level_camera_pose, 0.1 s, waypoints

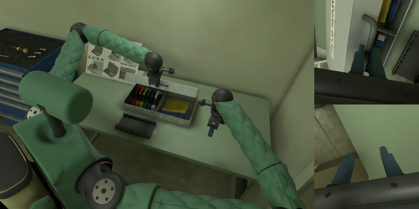R 295 803 687, 0 100 0, 46 0 89, 50. L 27 747 974, 13 92 36, -30 38 -87, 10. Base. Camera 1835, 2 68 73, 100 -3 0
R574701422500600500546500589050 L507687493513592536470538413010 B500500500

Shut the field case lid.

L506691490513593535469537412008
